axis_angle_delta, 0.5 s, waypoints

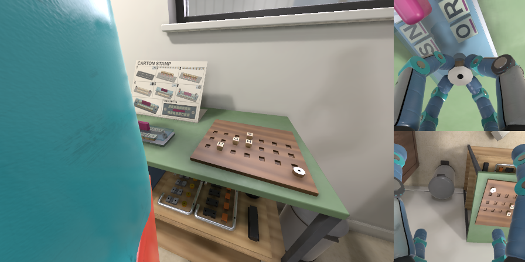R 450 -107 410, -1 0 -100, 0 100 0, 126, tips 0 -73 123, 72 0 123, 0 72 123, -72 0 123. L 78 681 50, 0 -1 -100, -51 -86 1, 22, tips 0 18 123, 17 0 123, 0 -18 123, -19 0 123. Base. Head 60 30. Camera 122 79 291, 43 75 -50, 87 -50 0

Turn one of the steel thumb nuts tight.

right position: 0.0 0.0 0.0
left position: 0.0 0.0 0.3; rotation: 0.00 0.00 1.00 36.4; gripper: 3.5; thumb: 0.0 0.7 0.0; index: 0.8 0.0 0.0; middle: 0.0 -0.6 0.0; ring: -0.5 0.0 0.0
base: 0.0 0.0 0.0
